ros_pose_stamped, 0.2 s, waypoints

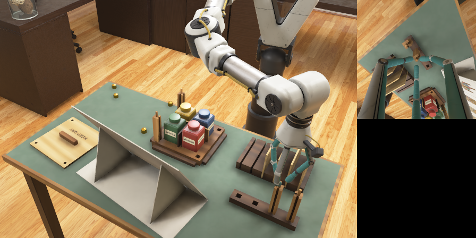R 579 150 966, 0 0 -100, 30 -95 0, 21, tips 0 -17 199, 15 8 199, -15 8 199. Base. Camera 1285 149 1691, -71 -32 -62, -41 91 0
pose: {position: {x: 0.5792, y: 0.1501, z: 0.9664}, orientation: {x: 0.988, y: 0.154, z: 0.001, w: 0.001}}
gripper: {position: 0.0209}
thumb: {thumb_x: 0.0000, thumb_y: -0.0169, thumb_z: 0.1993}
index: {index_x: 0.0146, index_y: 0.0081, index_z: 0.1990}
middle: {middle_x: -0.0147, middle_y: 0.0084, middle_z: 0.1993}
base: {forward: 0.0000, left: 0.0000, turn_left: 0.000}

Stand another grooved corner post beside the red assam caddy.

pose: {position: {x: 0.5798, y: 0.1499, z: 0.9464}, orientation: {x: 0.988, y: 0.154, z: 0.001, w: 0.001}}
gripper: {position: 0.0129}
thumb: {thumb_x: 0.0000, thumb_y: -0.0123, thumb_z: 0.1993}
index: {index_x: 0.0117, index_y: 0.0063, index_z: 0.1990}
middle: {middle_x: -0.0110, middle_y: 0.0066, middle_z: 0.1993}
base: {forward: 0.0000, left: -0.0001, turn_left: 0.000}
